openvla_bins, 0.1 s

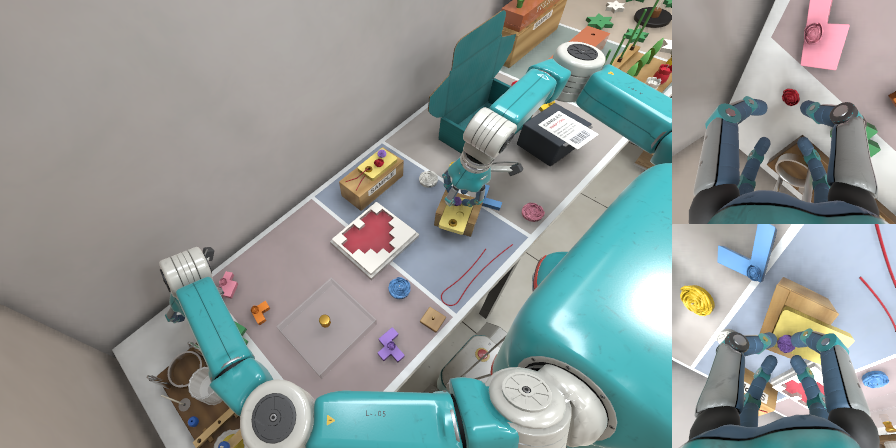R 277 -64 892, 2 46 89, -74 60 -30, 27, tips 0 -20 123, 20 0 123, 0 20 123, -20 0 124. L -300 184 848, -22 48 85, 81 -39 44, 52, tips 0 33 123, 33 0 123, 0 -33 123, -32 0 123. Base. Camera 822, -12 -55 -82

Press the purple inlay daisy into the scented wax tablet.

128 127 128 128 128 128 53 128 128 128 128 128 128 128 128 128 128 128 128 128 128 128 128 128 128 105 128 128 128 128 128 128 128 128 128 128 128 128 128 128 128
